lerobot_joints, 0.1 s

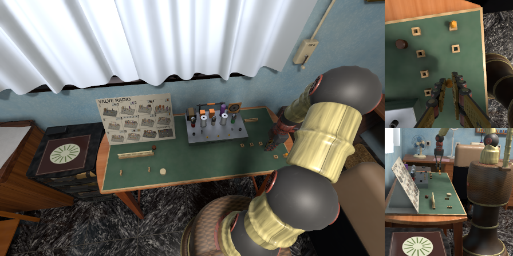R joints 44 15 40 94 0 30 -122, 403 -360 104, 0 -1 -100, -98 20 0, 13. Torso joints 263. Base. Camera 47 170 960, 56 -13 -82, -23 -97 0
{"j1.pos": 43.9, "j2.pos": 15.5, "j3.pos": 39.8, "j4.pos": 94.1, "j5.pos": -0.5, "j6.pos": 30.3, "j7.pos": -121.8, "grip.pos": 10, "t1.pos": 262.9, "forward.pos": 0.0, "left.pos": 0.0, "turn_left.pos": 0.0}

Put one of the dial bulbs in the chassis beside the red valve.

{"j1.pos": 38.6, "j2.pos": 13.9, "j3.pos": 40.0, "j4.pos": 95.8, "j5.pos": 0.4, "j6.pos": 30.3, "j7.pos": -127.2, "grip.pos": 0, "t1.pos": 263.0, "forward.pos": -0.1, "left.pos": 0.0, "turn_left.pos": 0.0}
